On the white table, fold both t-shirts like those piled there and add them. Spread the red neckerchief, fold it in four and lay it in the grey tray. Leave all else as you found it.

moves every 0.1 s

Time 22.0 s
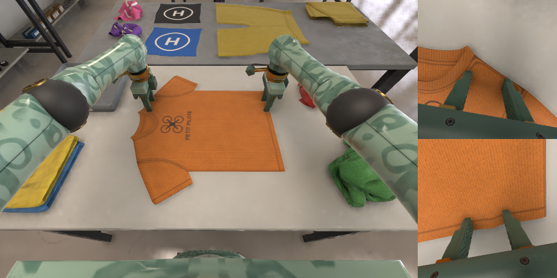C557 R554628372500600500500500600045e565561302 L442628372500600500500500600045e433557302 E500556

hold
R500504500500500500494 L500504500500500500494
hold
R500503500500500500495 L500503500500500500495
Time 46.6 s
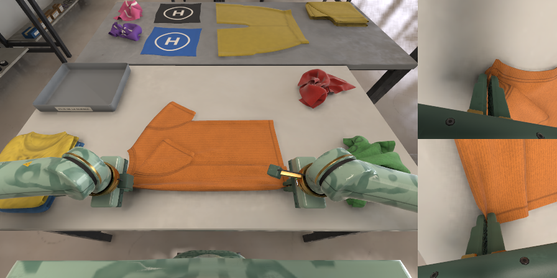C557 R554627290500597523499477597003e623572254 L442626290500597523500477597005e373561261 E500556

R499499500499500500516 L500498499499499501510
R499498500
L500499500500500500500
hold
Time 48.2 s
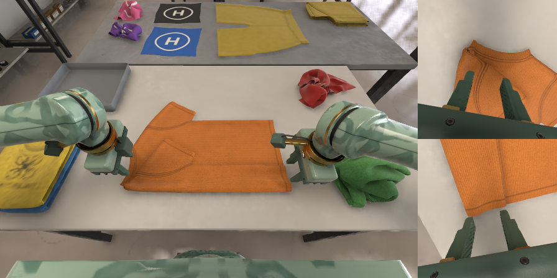C557 R554612296500599511499489599039e621564266 L445609299500600510499490600040e377552273 E500556

R500488525496500500504 L509488534496500499503
R499489527496500500500 L509490535496500500500
R499492527496500500500e489499516 L509492535496500500500
R500494526496500500500e488500515 L509495534497500500500
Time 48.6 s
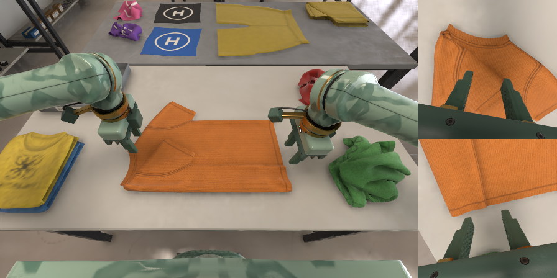C557 R554607308500600504499496600043e617562273 L449604315500600502499498600043e384550282 E500556

R500496525496500500500e489500514 L508497532498500500500
R500497525 L508499530499500500500
R499499524 L508500530
R500500524 L508501529
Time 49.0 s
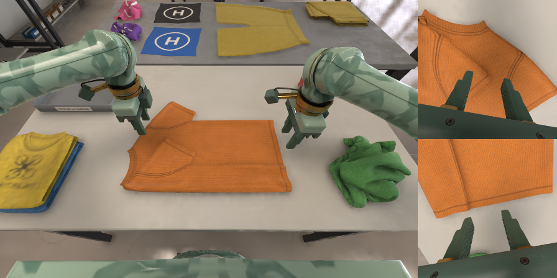C557 R554606318500600499499501600043e612562278 L452604329500600499499501600043e392550289 E500556

R500500523 L508501529
R500501523 L508501530
R500501523 L509502530
R499502523 L509503529
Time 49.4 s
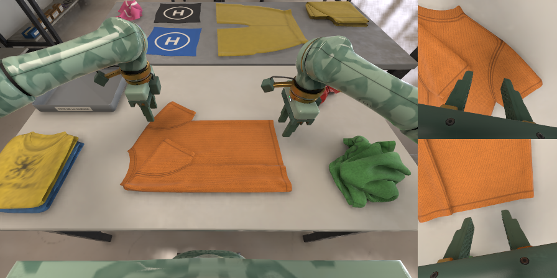C557 R554607328500600499499501600043e608563282 L456605341500600499499501600043e401551294 E500556

R500503523 L508504528
R500504521 L507505527
R500504521 L507506526
R500505520e485507507 L508507525501500500500
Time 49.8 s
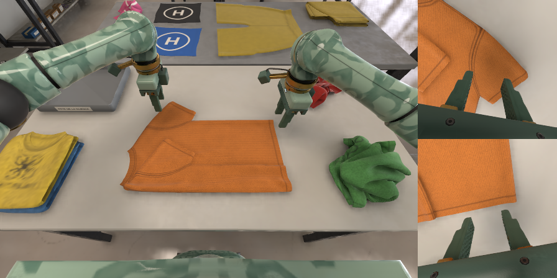C557 R554608338500600499499501600043e602564286 L459607353500600499499501600043e412552299 E500556

R499506520 L508508525
R499507519 L507508524
R500506518 L506509523
R500507517 L506509521
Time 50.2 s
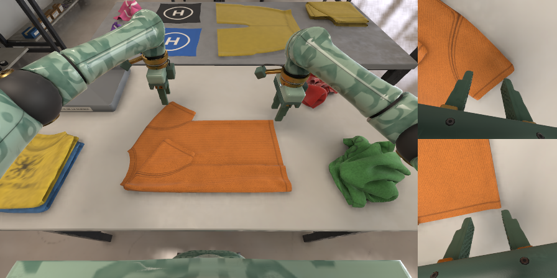C557 R553611345500600499499501600043e596566289 L462610362500600499500501600043e425552302 E500556

R500507515 L506509519501500500500
R500504509 L503506512
hold
hold
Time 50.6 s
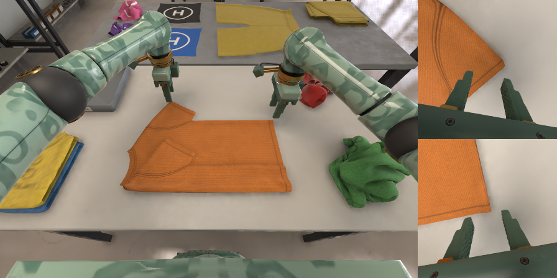C557 R554614350500600500499500600043e593567291 L464613369500600499500501600043e434552303 E500556

hold
R500504499 L499504501
R500509497500501500497 L499509502501500500496
R499512496 L498512503
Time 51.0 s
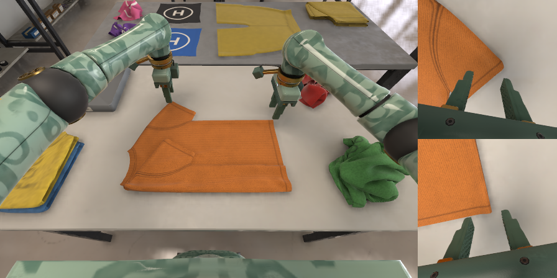C557 R554615350500600500499500600043e593568290 L464614369500600500500500600042e434553303 E500556

R500512496500500500496 L498513502500500500497
R500513497 L498514502
R500514498 L498514503
R500515498 L499514503
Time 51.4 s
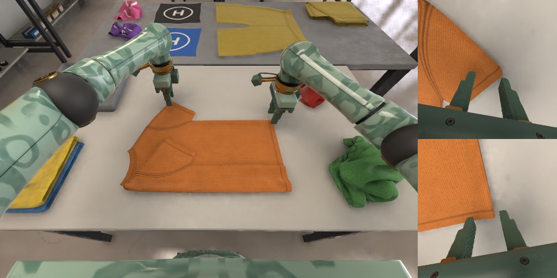C557 R553621349500600500500500600037e593571289 L463621370500600500500500600036e439554303 E500556

R500514498 L500513502
R500512499 L500512500
R500510499500500500497 L500510500
R500505500 L499507500
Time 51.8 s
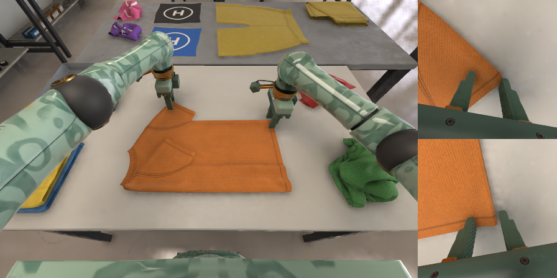C557 R553626349500600500500500600035e592573288 L463625371500600500500500600036e446555302 E500556

L501502500
hold
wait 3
R500500499
hold
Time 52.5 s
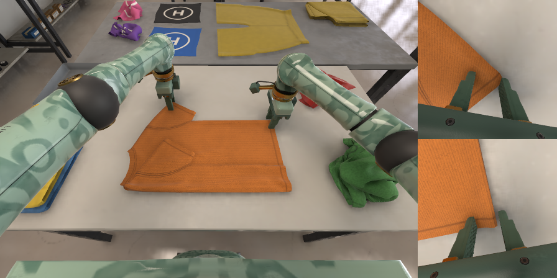C557 R554627349500600500500500600034e592574287 L463627371500600500500500600036e448555302 E500556

R500500499
R500500499
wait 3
R500501499 L500501499
R500502499 L500502499
R500503500 L500503499
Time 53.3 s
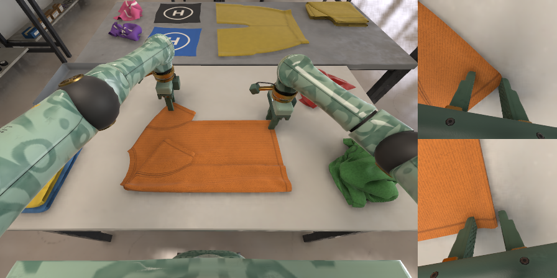C557 R554628348500600500500500600034e592574287 L463627371500600500500500600036e448555302 E500556

R500503500 L500503500501500500497
R500504499 L500503500
L499504500
hold
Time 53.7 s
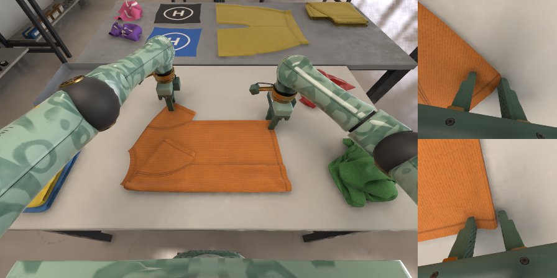C557 R554628349500600500500500600034e591574288 L463628372500600501500499600034e448556302 E500556

hold
L499503500
hold
R500503500
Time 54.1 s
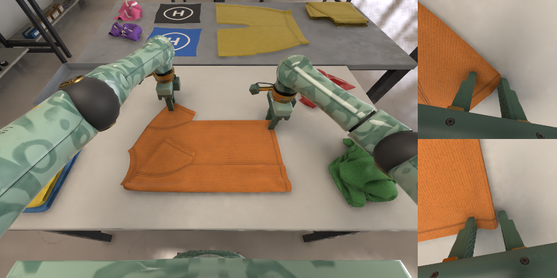C557 R554628349500600500500500600034e591574288 L463628371500600501500499600034e448556302 E500556

hold
hold
R500503500501500500494 L499503500500499501494
hold
L500503500500500500500
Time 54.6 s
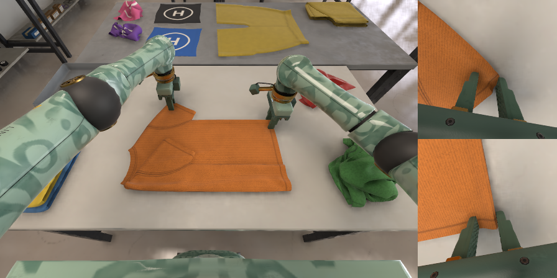C557 R554628349500600500500500600028e591574288 L463628371500600501499499600028e448556302 E500556

hold
R500503500500500500492 L500503500500500500492
hold
R500504500500500500493 L499504500500500500493
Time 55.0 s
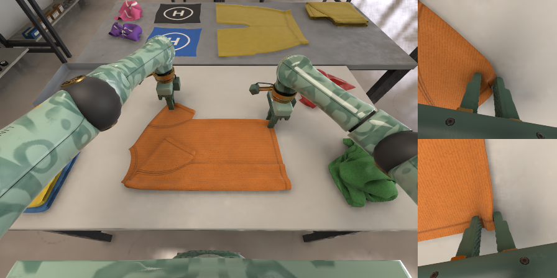C557 R554628349500600500500500600020e591574288 L463628371500600501499499600020e448555302 E500556

hold
R500503500501500500495 L499503500500500500495
hold
R500503500500500500495 L500503500500500500495
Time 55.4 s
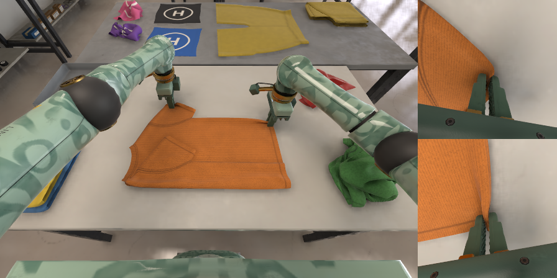C557 R554628349500600500500500600007e591574288 L463628372500600501499499600007e448556302 E500556

R500504500
hold
R500503500 L499504500
hold
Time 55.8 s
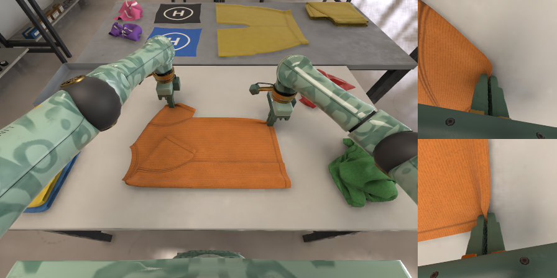C557 R554628349500600500500500600003e591574288 L463628372500600501499499600002e448556302 E500556

hold
R500501500501501500500 L500497500
R500499500503501500500 L500491499502500501500
R500497499504500500500 L499486497503500500500
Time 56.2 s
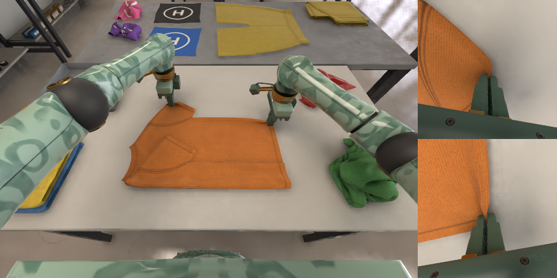C557 R553628348500600502500498600003e592574287 L463625371499600503499497600002e442557302 E500556

R500495498504500500500 L499483495503500500500
R500494498504500500500 L500482495502500500500
R500494498503500500500 L500483494503500500500
R500494498503500500500 L499484493503500500500
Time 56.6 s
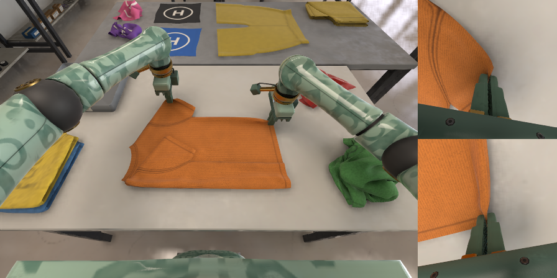C557 R553626348500600507500493600003e594574285 L463619369499600507500493600002e430557302 E500556

R500494498504500500500 L499484493503500500500
R501494497505500500500 L500483492503500500500
R500495497504500501500 L501484491503500500500
R500495497504500501500 L500485489503500500500
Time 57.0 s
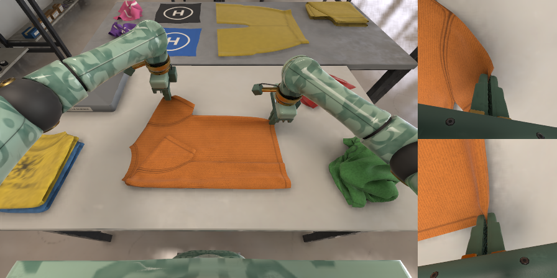C557 R554624347500599513500487599003e598575283 L463612366499599511499489599002e421556301 E500556

R500495496504500500500 L499485487503500500500
R500494495504500500500 L500485485503500500500
R500494495504500500500 L500485483503500500500
R500495494505500500500 L500487482503500500500
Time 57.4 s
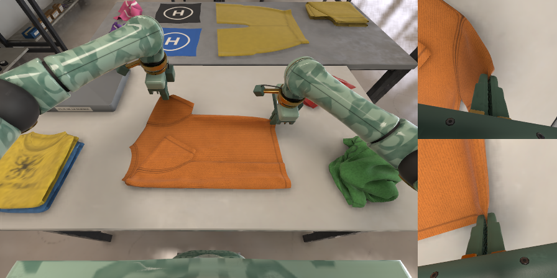C557 R554621345500598519500481598003e601575281 L463605359499598517499483598002e413554299 E500556

R500496494505500500500 L500489482504500500500
R500497494505500500500 L500491481504500500500
R500497494504500500500 L500491481503500500500
R500497493504500500500 L500492480503500500500
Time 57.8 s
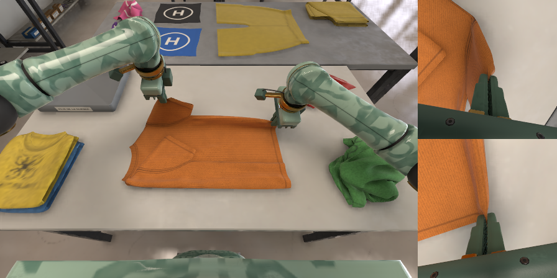C557 R554620343500597526500474597003e604575278 L463602351500597523499477597002e406553296 E500556

R500497493504500500500 L500493479504500500500
R500497493505500500500 L500494478504500500500
R500498493505500500500 L500495477503500500500
R500499493505500500500 L500497477503500500500
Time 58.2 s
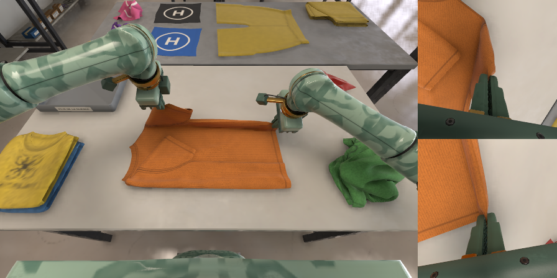C557 R553619340500595532500468595003e607576275 L463599342500596528499472596002e400552293 E500556

R500499493504500500500 L500498478504500501500
R500499492504500500500 L500500478504500501500
R500499492505500500500 L501502477503500500500
R500500493505500500500 L500504477503500500500
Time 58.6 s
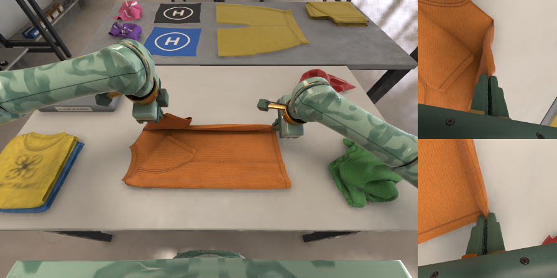C557 R554619337500592538500462592003e609577271 L463600333499594534499466594002e396552291 E500556

R500501493505500500500 L500505478504500500500
R500501493505500500500 L500505479504500500500
R500501493504500500500 L500506479504500500500
R500502494504500500500 L500507480504500500500
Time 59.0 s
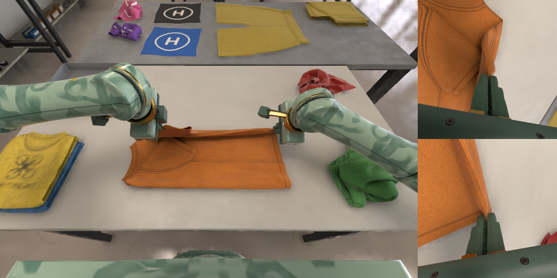C557 R554619334500590544500456590003e611578268 L463602324500592539499461592002e393553288 E500556

R500502494505500500500 L500508481504500501500
R500502494505500500500 L500510482503500501500
R500502494505500500500 L500512482503500500500
R500504494505500500500 L500512483504500500500
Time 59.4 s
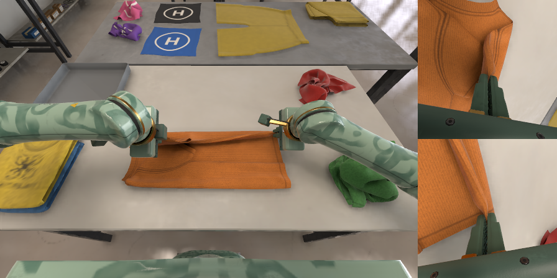C557 R553621332500587550500450587003e613579264 L463606316499590544499456590002e391556286 E500556

R500504495505500500500 L500513485504500500500
R500504496504500500500 L500514487504500500500
R500503496504500500500 L500515489504500500500
R500504497504500500500 L500514491504501500500
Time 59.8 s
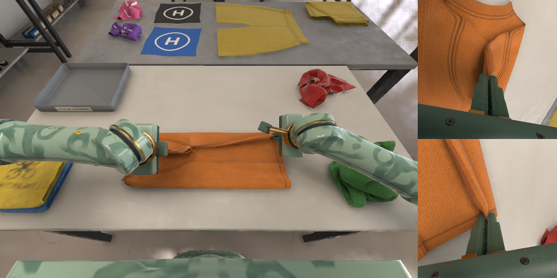C557 R553622330500584554500446584003e614580261 L463612312499588548499452588002e391562284 E500556

R500504497505500500500 L500514492504500500500
R500504497505500500500 L499515493504500500500
R500504498505500500500 L500515493504500500500
R500504498504500500500 L500515494503500501500
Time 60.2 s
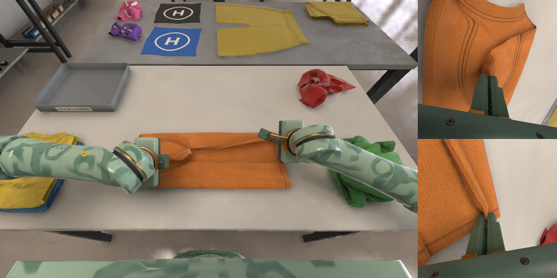C557 R554624329500580560500440580003e615581258 L463619308499585553499447585002e391567281 E500556

R500504498504500500500 L500515496503500501500
R500504499504500500500 L500515497503500500500
R500504499503500500500 L499514497503500500500
R500502499502500500500 L499508498
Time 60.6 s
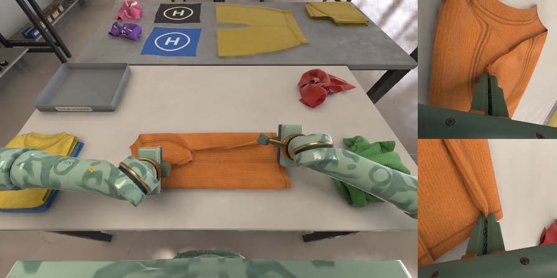C557 R554626329500577564500436577003e615582256 L463625307499582557500443582002e392571279 E500556

L500503499
R500501500
hold
hold
hold
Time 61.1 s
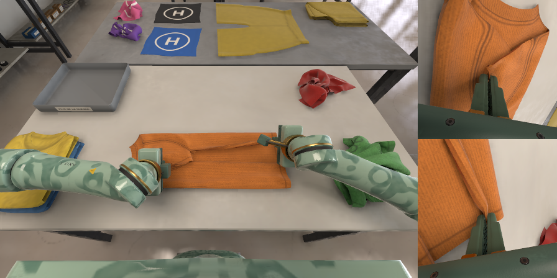C557 R554626329500576565500435576003e615582256 L463625307499582557500443582002e392572279 E500556

R500499499500500500511 L500498499500500500512
R500497497500500500521 L500496497501500500522
R500496493 L500494495
R500495492499500500507 L500493493500500500506
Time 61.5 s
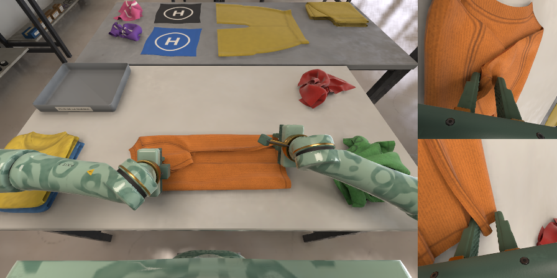C557 R554625328500576565500435576024e616582255 L463623306499582558500442582024e392572278 E500556

R500490490 L500488492
R501487488500500500504 L500485489500500500504
R501483486 L500483488
R500482485 L501487491
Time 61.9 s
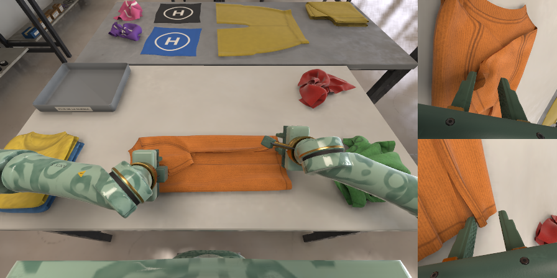C557 R554620324500576565500435576034e618580254 L463619303499582557500443582034e391572278 E500556

R500488490 L501494496
hold
R500499500
hold
hold
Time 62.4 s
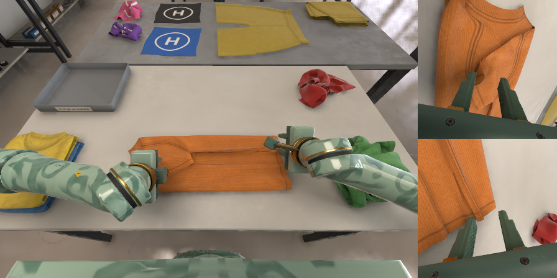C557 R554616321500576564500436576034e619579253 L463616301499582557500443582034e392572279 E500556

hold
B500498500
B500489501
B500477502
B500468502
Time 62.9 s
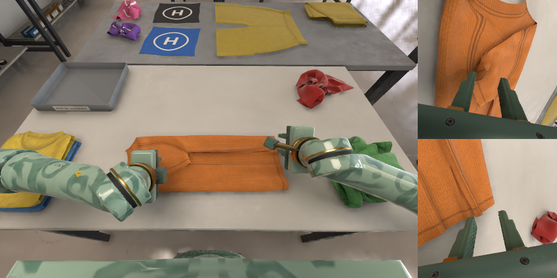C557 R554616321500576565500435576034e619579253 L464616301499582557500443582034e393572279 E500556

B500466502
B501473502
hold
hold
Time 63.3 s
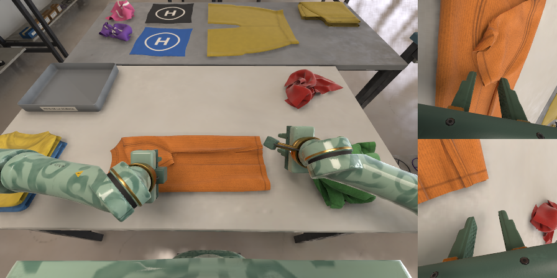C557 R553617321499576564500436576034e617579253 L463616301499582557500443582034e391572279 E500556

hold
hold
hold
hold
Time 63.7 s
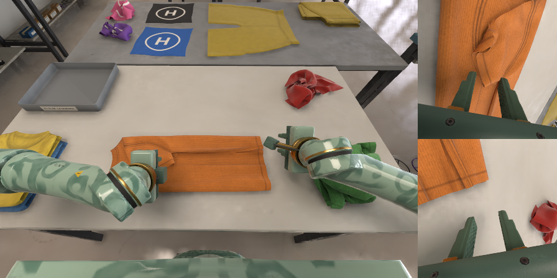C557 R554616321499576564500436576034e618579253 L463616301499582557500443582034e392572279 E500556

hold
hold
hold
R500497498498503501500 L504496503498503501500
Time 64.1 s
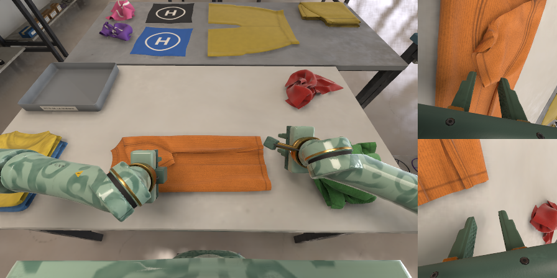C557 R554616321500576564500436576034e619579253 L463616301499582557500443582034e392572279 E500556

R499493496496505503500 L507492506495506502500
R499491495495506504500 L509490508494508503500
R500492494494507504500 L509490507494508503500
R499492494494508504500 L509490508494509503500
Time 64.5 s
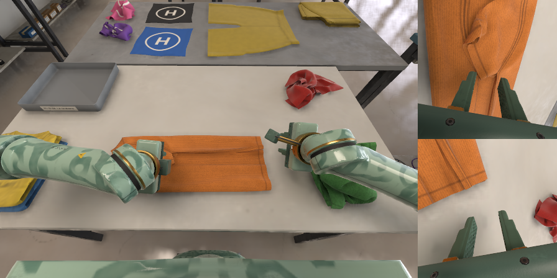C557 R553613319501581559510441580034e617580255 L466613304501586551510449585034e394567283 E500556

R499491494494508504500 L510489508493509504500
R499491495494508504500 L511489508493509504500
R499492494493508504500 L512490508493510503497
R498492493493509504500 L513491509493510503500
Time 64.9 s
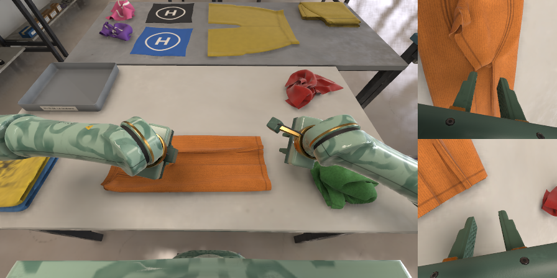C557 R553610316502586551523450583034e615580259 L471609307503591542525459588031e397562288 E500556

R498492493493509504497 L513491509492510504500
R498492493492509505500 L514491509492511504500
R498493492492509505500 L514492508492511504500
R497494492492510505500 L514494508492511504500
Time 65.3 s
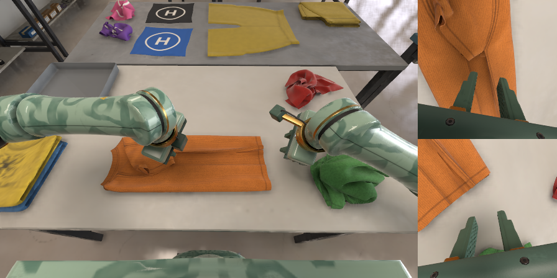C557 R552607313503591541537461584031e614578264 L477606311503595531541471587031e403558293 E500556

R497495492492510505500 L515495508492511504500
R497496492492510505500 L516496507492511504500
R497497491492510505500 L517497507492512504500
R497498491493510505500 L517498508494513503500
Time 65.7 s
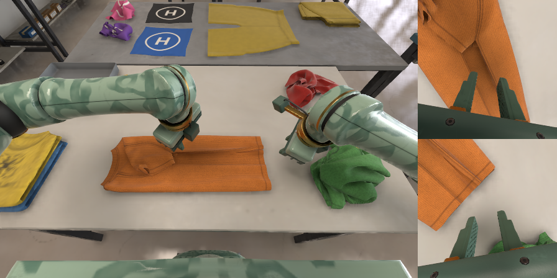C557 R551605310501595531552473581031e614574268 L483604315501598519556484581031e411555298 E500556

R497499492494511504500 L518500508496514502500
R497500491494512503500 L519501508497515501500
R497500491495513503500 L519501508498515501500
R497500490496514502500 L519501508498515501500
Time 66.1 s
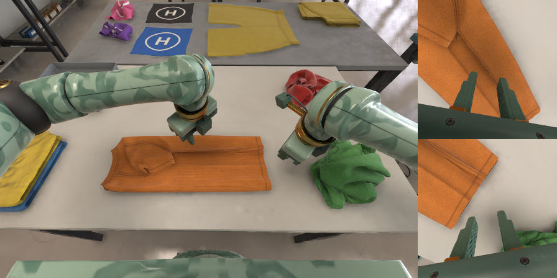C557 R550605307501597522567482572031e614571270 L491605318501599513573490568031e419556300 E500556

R497500490496514502500 L520501508498515501500
R497501489496513502500e498497504 L521502509497516501500
R497502489496513502500 L521502508497515501500
R496502489496513502500 L521503508498515501500
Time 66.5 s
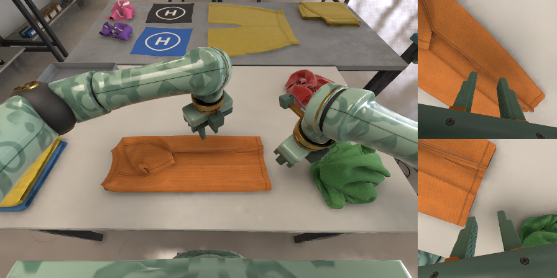C557 R548606302503599517580488558031e614569272 L500605322501600508586495550031e429558301 E500556

R496501490496513502500 L521503507498515500500
R496502490496513502500 L521503507498515500500
R496502490496513502500 L521503507498514501500
R495503490496512502500 L522504507498514501500
